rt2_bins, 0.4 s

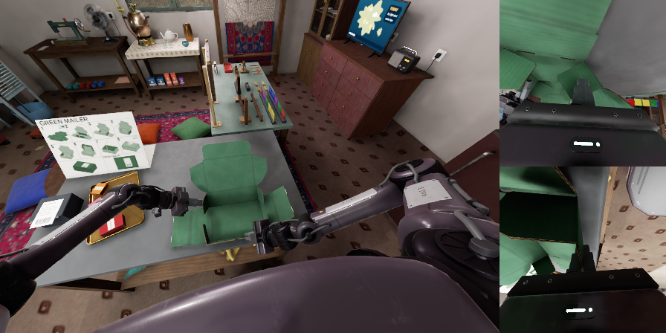R 314 -59 817, 36 48 -80, -93 8 -36, 3. L 496 112 848, 6 -74 -67, 100 8 0, 0. Base. Head -15 52. Camera 120 -6 1522, 60 -17 -78, -26 -97 1

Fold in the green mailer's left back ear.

0 128 128 128 128 128 128 255 126 120 130 128 128 119 255 128 128 128 128 128
